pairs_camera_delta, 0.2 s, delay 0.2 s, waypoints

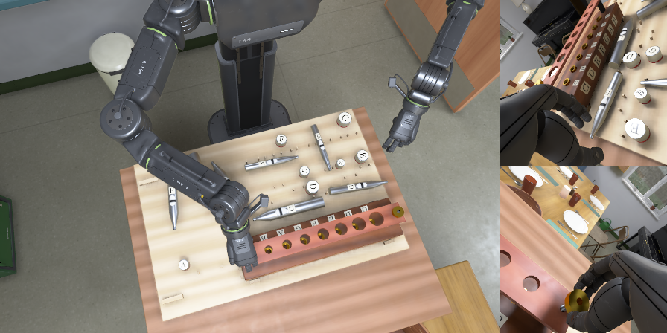R -5 218 932, 0 33 94, 27 91 -32, 22, tips 11 20 104, 20 55 105, 4 54 105, -8 36 47, -18 35 43. L 395 -77 1062, 0 33 94, 38 -87 31, 33, tips 13 -17 105, 20 -62 106, 5 -63 105, -8 -34 56, -18 -33 50. Base. Camera 1133, -1 -33 -94

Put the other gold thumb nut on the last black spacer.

R: position x=+1 y=+5 z=+11 rotation rx=+0.3 ry=+0.0 rz=-0.1 grip=-14 thumb thumb_x=+2 thumb_y=+15 thumb_z=-4 index index_x=-1 index_y=-9 index_z=-3 middle middle_x=+1 middle_y=-7 middle_z=-3 ring ring_x=-1 ring_y=+0 ring_z=+0 little little_x=+1 little_y=-1 little_z=+1 | L: position x=-1 y=+0 z=+0 rotation rx=+0.1 ry=-0.2 rz=-0.4 grip=+1 thumb thumb_x=+0 thumb_y=+0 thumb_z=+0 index index_x=+0 index_y=+0 index_z=+0 middle middle_x=+0 middle_y=+0 middle_z=+0 ring ring_x=+0 ring_y=+0 ring_z=+0 little little_x=+0 little_y=+0 little_z=+0 | base forward=+0 left=+0 turn_left=+0.0
